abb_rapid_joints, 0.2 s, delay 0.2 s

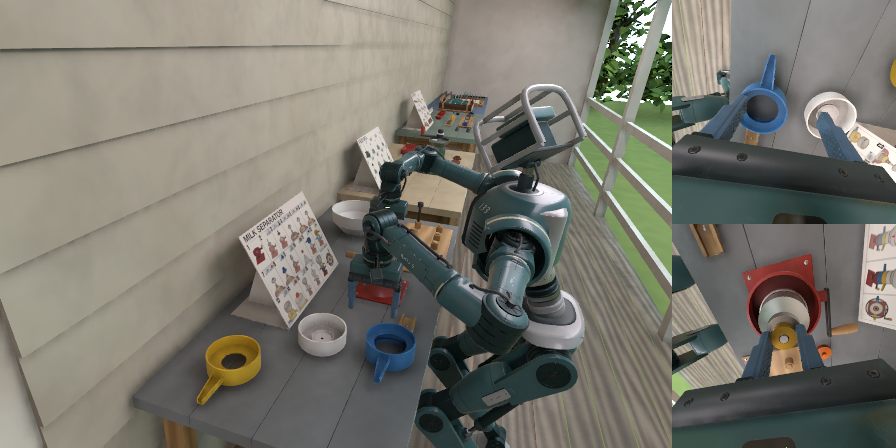R joints 103 16 -88 99 -77 94 -6, 396 -2 921, 0 -1 -100, 100 -1 0, 31. L joints 98 88 -79 119 100 -106 -57, 332 401 923, 0 0 -100, 100 1 0, 89. Torso joints 262. Base. Camera 154 1232 1497, 29 -87 -40, -94 -33 4
T_ROB_R: MoveAbsJ [102.9,16.1,-87.8,99.5,-76.9,94.0,-5.6], vmax, fine, tool0;
T_ROB_R: g_MoveTo 30.6;
T_ROB_L: MoveAbsJ [97.9,88.1,-79.2,119.2,99.5,-106.0,-57.2], vmax, fine, tool0;
T_ROB_L: g_MoveTo 89.1;
Set_torso [261.6];
Set_base [0.0,0.0,0.0];

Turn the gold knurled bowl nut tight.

T_ROB_R: MoveAbsJ [102.9,16.0,-87.8,99.4,-76.8,94.1,-5.9], vmax, fine, tool0;
T_ROB_R: g_MoveTo 43.6;
